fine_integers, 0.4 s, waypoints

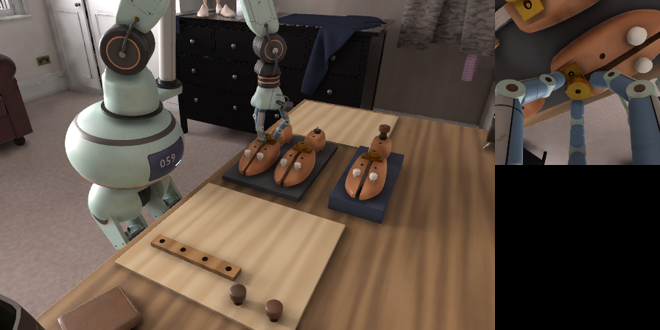R 283 191 90, 0 0 -100, -85 -53 0, 36, tips 0 -25 146, 22 13 146, -23 13 147. Base. Camera 701 -684 538, -42 76 -49, 88 48 0
28292,19056,8981,27510,-15170,37,3568,0,-2544,14608,2242,1275,14644,-2283,1304,14675,0,0,0

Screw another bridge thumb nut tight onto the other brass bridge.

28290,19038,8982,27510,-15170,37,2221,0,-1934,14640,1752,1023,14648,-1783,1004,14675,0,10,0
